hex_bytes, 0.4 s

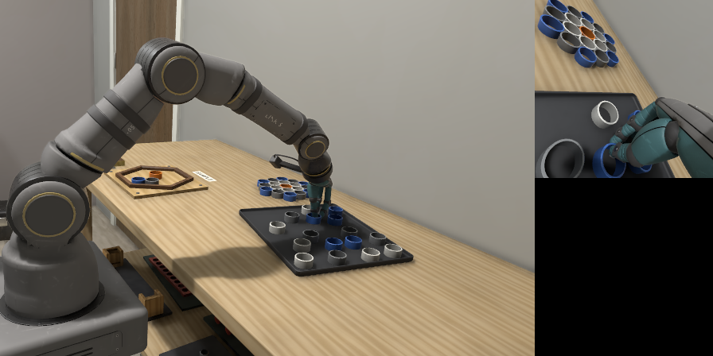R 146 353 943, 0 100 0, 56 0 83, 0, tips 12 35 105, 18 44 106, 3 44 105. Base. Camera 374, 3 28 96, 100 -10 0

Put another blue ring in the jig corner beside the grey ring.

93D7BC6C47F280578CFFF8018137F97FC7E28048087DD7F4800800800
